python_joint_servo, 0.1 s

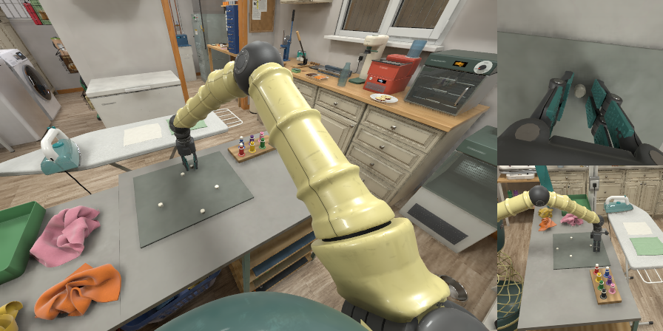R joints 117 2 29 72 -34 -53 37, 895 -15 30, 0 0 -100, -5 -100 0, 31. Torso joints 568. Base. Camera 129 -31 626, 71 -28 -65, -37 -93 0
arm.servo_j([2.043, 0.035, 0.502, 1.261, -0.592, -0.928, 0.648])
arm.gripper.move(0.031)
torso.move(0.568)
base.move(0.000, 0.000, 0.000)

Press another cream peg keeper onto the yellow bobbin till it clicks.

pass
